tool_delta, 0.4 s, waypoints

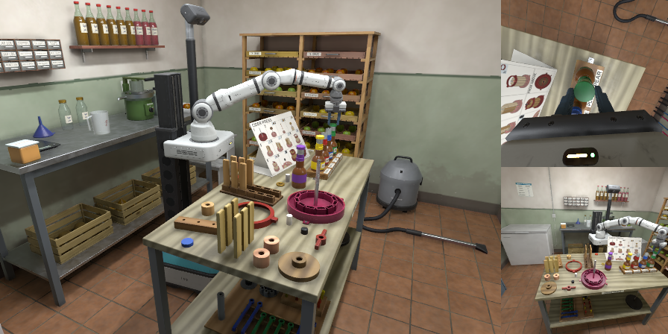R 480 424 1840, 1 99 14, 99 0 -11, 39. Base. Camera 647, 0 35 93, 100 0 0

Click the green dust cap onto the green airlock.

R499500504500500500494 B500500500
